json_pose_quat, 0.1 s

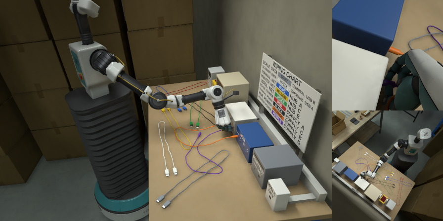R 454 -651 870, 33 -4 -94, -59 -79 -17, 0, tips 13 35 106, 19 55 109, 7 45 63, -10 43 56, -22 42 51. Base. Camera -321 -1331 1658, 42 73 -53, 83 -55 -10
{"arm": {"position": [0.454, -0.651, 0.870], "rotation": [0.033, -0.932, 0.323, -0.163], "gripper": 0.000, "thumb": [0.013, 0.035, 0.106], "index": [0.019, 0.055, 0.109], "middle": [0.007, 0.045, 0.063], "ring": [-0.010, 0.043, 0.056], "little": [-0.022, 0.042, 0.051]}, "base": [0.000, 0.000, 0.000]}

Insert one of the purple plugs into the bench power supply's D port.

{"arm": {"position": [0.461, -0.654, 0.872], "rotation": [0.033, -0.932, 0.320, -0.167], "thumb": [0.020, 0.057, 0.092], "index": [0.024, 0.031, 0.090], "middle": [0.007, 0.044, 0.063], "ring": [-0.011, 0.043, 0.055], "little": [-0.021, 0.041, 0.051]}, "base": [0.000, 0.000, 0.001]}
